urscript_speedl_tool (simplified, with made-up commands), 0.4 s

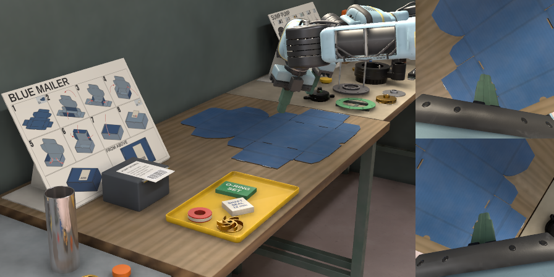R 318 537 1908, -26 95 16, -19 -22 96, 0. L 212 543 1739, -25 95 17, 95 21 23, 0. Base. Camera 1436, 0 34 94, 100 0 0

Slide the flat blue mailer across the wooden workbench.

right: speedl(in_tool([-0.042, -0.042, 0.185, 0.03, -0.02, 0.00]), a=5)
right: rq_move(255)
left: speedl(in_tool([-0.039, 0.033, 0.179, -0.02, 0.00, -0.01]), a=5)
left: rq_move(255)
set_base([0.000, 0.000, 0.000])
